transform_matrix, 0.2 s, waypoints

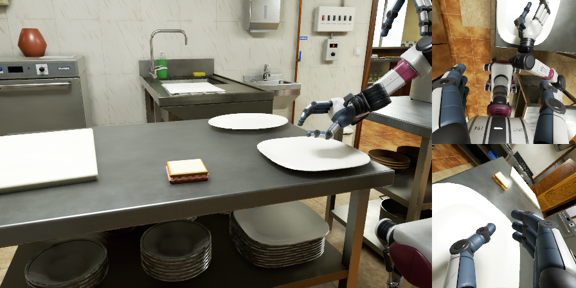R 671 -109 452, 94 -10 -34, 20 -65 73, 28, tips 0 -24 144, 23 21 147, 0 22 147, -23 22 146. L 460 -3 726, 0 0 -100, 0 -100 0, 126, tips 0 76 145, 23 -74 147, 0 -74 147, -23 -74 147. Camera 1223 732 701, -28 -91 -30, -95 30 0
right matrix: 0.292 0.198 0.936 0.671 0.750 -0.654 -0.096 -0.109 0.593 0.730 -0.340 0.452; gripper: 0.028; thumb: 0.000 -0.024 0.144; index: 0.023 0.021 0.147; middle: 0.000 0.022 0.147; ring: -0.023 0.022 0.146
left matrix: 1.000 0.001 0.001 0.460 0.001 -1.000 0.001 -0.003 0.001 -0.001 -1.000 0.726; gripper: 0.126; thumb: 0.000 0.076 0.145; index: 0.023 -0.074 0.147; middle: 0.000 -0.074 0.147; ring: -0.023 -0.074 0.147

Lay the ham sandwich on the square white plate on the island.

right matrix: 0.302 0.171 0.938 0.719 0.638 -0.767 -0.066 -0.110 0.709 0.618 -0.340 0.454; gripper: 0.035; thumb: 0.000 -0.029 0.144; index: 0.023 0.026 0.147; middle: 0.000 0.027 0.147; ring: -0.023 0.027 0.146
left matrix: 1.000 0.001 0.000 0.461 0.001 -1.000 0.001 -0.003 0.000 -0.001 -1.000 0.725
